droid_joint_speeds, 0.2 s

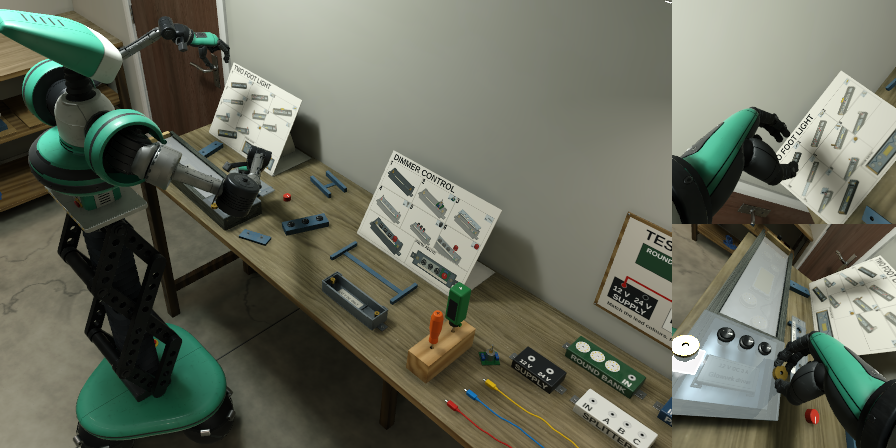R joints 55 42 -78 91 84 -46 -35, 454 -70 949, 0 0 -100, 28 96 0, 14, tips 12 31 123, 26 60 125, 5 61 124, -10 43 56, -22 42 51. L joints 52 54 -32 98 55 -62 6, 603 283 1249, 35 3 -94, -88 34 -32, 40, tips 15 -19 124, 23 -74 125, 6 -74 126, -10 -40 66, -22 -39 60. Torso joints 429. Base. Camera -537 -1594 2232, 53 58 -62, 74 -67 2

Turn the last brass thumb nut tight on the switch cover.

[-0.03, 0.08, -0.04, 0.19, -0.44, 0.16, 0.75, 1.00, 0.006, 0.000, 0.000, -0.004, -0.006, -0.004, 0.000, 0.000, 0.000, 0.000, 0.000, 0.000, 0.000, 0.000, 0.000, 0.00, 0.00, 0.00, 0.01, 0.00, 0.00, 0.00, 0.58, 0.000, 0.000, 0.000, 0.000, 0.000, 0.000, 0.000, 0.000, 0.000, 0.000, 0.000, 0.000, 0.000, 0.000, 0.000, 0.000, 0.000, 0.000, 0.00]
